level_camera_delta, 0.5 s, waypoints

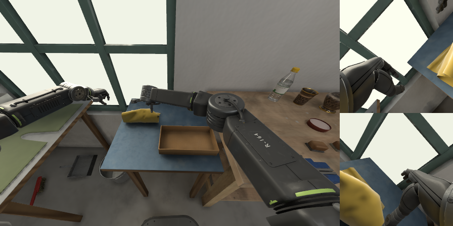R -107 420 532, 1 97 22, -9 -22 97, 81, tips 12 -29 92, 17 109 90, 3 106 93, -12 103 93, -27 97 79. L -373 410 535, 2 97 23, -19 23 -96, 12, tips 13 -22 104, 13 -57 105, 5 -37 62, -9 -34 55, -18 -34 49. Base. Camera 546, 0 69 73, 100 0 0

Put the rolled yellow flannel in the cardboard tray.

R473523487490505502500t501502502i501496504m500499502r501502499l502504496 L500500500500500500499t500501500i500499500m500500500l501500499 B500500500
